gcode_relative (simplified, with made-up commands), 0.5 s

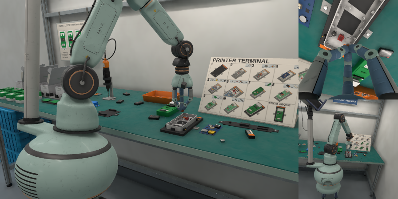R 329 -224 874, 0 0 -100, 0 100 0, 0, tips 0 -7 147, 8 3 148, -8 3 148. Base. Camera -577 -651 1172, 81 54 -25, 55 -84 -4

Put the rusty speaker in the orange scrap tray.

G91 G1 X5.7 Y3.4 Z7.2 A0.0 B0.0 C-0.5 S6.7
